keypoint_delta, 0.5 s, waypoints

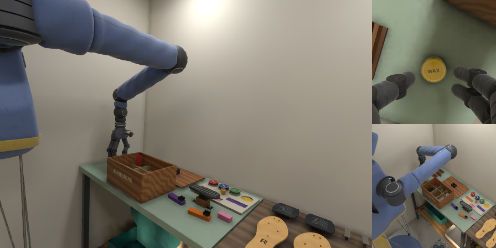R -370 349 1124, 0 100 0, -35 0 -94, 57, tips 0 -40 176, 15 39 178, -15 39 178. Base. Camera 421, 1 11 99, 100 -7 0

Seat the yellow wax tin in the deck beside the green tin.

R501545502501500505498500497t500500500i500500500m500500500 B500500500
